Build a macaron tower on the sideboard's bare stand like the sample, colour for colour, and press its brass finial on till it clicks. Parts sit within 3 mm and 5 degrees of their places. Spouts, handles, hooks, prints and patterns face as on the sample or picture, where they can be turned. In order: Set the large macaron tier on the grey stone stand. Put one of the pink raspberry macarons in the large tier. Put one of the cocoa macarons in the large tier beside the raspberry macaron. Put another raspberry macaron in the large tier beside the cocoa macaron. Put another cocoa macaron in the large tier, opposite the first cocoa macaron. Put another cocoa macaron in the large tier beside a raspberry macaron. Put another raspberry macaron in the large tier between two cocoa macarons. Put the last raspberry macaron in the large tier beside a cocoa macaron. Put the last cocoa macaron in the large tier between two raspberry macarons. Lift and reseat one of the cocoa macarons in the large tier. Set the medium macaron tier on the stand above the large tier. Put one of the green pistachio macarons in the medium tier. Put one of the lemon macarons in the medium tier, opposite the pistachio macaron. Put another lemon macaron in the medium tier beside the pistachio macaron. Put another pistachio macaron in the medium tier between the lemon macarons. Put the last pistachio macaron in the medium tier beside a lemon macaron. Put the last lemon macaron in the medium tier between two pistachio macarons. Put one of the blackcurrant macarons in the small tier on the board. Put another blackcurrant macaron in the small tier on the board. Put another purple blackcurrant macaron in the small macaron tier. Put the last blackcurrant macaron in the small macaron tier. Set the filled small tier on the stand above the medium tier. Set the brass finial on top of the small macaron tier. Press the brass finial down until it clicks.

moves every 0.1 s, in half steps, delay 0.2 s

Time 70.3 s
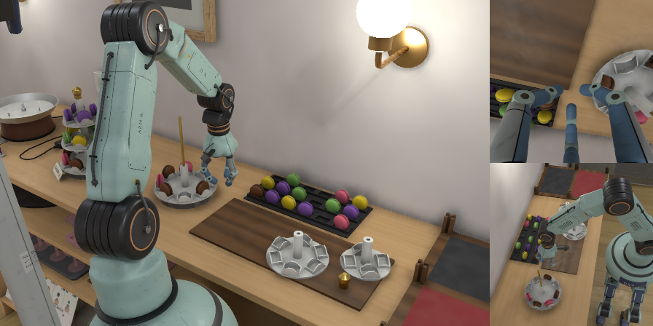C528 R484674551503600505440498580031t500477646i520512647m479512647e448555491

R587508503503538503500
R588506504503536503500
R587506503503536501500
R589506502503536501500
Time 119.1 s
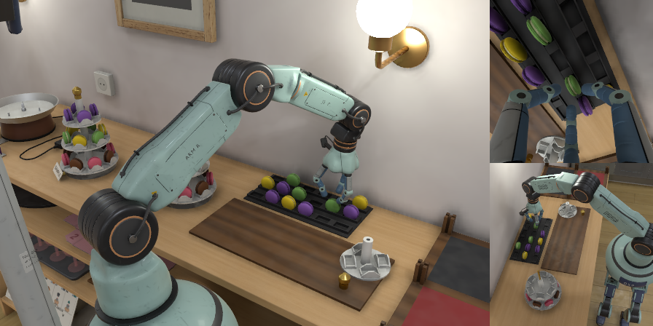C528 R559683543491599506599509490032t500476646i521512645m480512645e498585495

R500520500t500498501
hold
R500502500i502501501
hold
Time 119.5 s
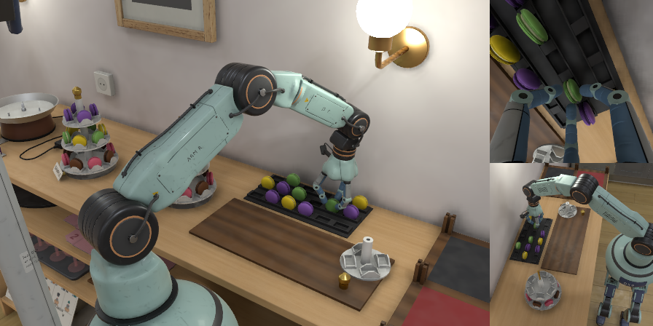C528 R559688543491599506599509490033t500475646i521512646m479512646e499587496

hold
Rt500505500i496498500m504498500
hold
Rt500505500i496497500
Rt500505500i496497500m504498500
Rt500505500i496497500m504498500
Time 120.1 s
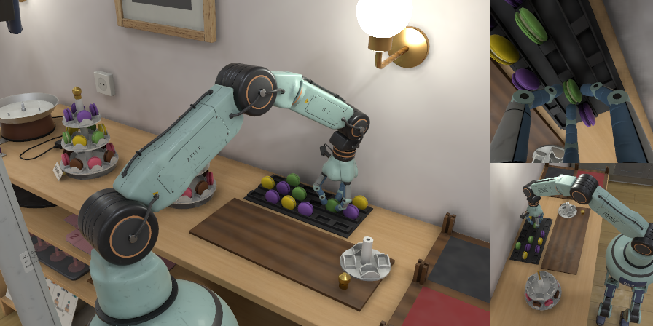C528 R559689543491599506599509490031t500477647i521512647m480512646e499587496

Rt500505500i496498500m504498500
Rt500501500i499499500m500499500
Rt500503498i495497497m504498498
R500494500
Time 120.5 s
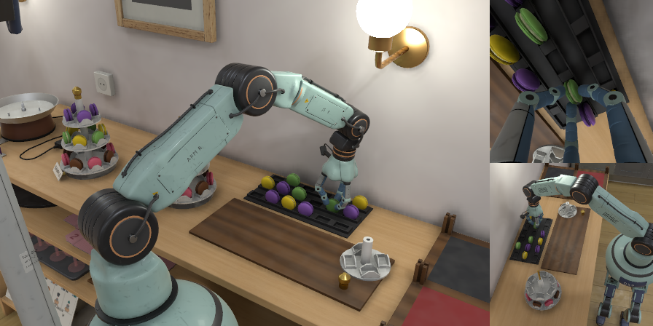C528 R559689543491599506599509490023t500482647i518510647m483510647e499587496

R500482500t500505498i494496498m505497498
R492468501499494498500i495497498
R476458506498484496500
R452456511496474495500
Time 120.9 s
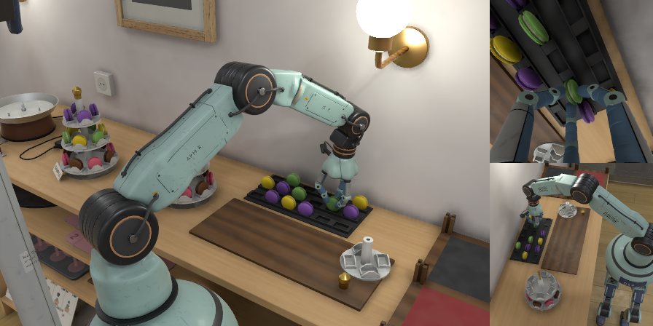C528 R559686543491599506599509491022t500482647i517510647m483510646e499586496

R425458514495468494500
R404460517494466492500
R397462516494464492500
R398466513497464493500
